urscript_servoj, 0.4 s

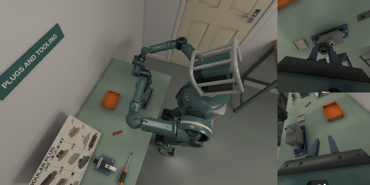R joints 73 57 -84 87 -48 53 -72, 520 -182 114, 13 80 -59, 99 -17 0, 29. L joints 86 10 -82 97 -93 98 52, 397 -33 153, 0 0 -100, -57 -82 0, 31. Torso joints 383. Base. Camera 257 521 1096, 15 -48 -86, -94 -33 2
servoj([1.2732, 1.0003, -1.4649, 1.5240, -0.8387, 0.9285, -1.2523]) # right
rq_move(187) # right
servoj([1.5004, 0.1702, -1.4235, 1.6896, -1.6290, 1.7128, 0.9022]) # left
rq_move(183) # left
set_torso([0.383])
set_base([0.000, 0.000, 0.0000])

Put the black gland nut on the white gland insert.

servoj([1.2725, 1.0012, -1.4644, 1.5244, -0.8378, 0.9284, -1.2534]) # right
servoj([1.4680, 0.0896, -1.4587, 1.6735, -1.6662, 1.6771, 1.0234]) # left
rq_move(255) # left
set_base([0.000, 0.000, 0.0003])
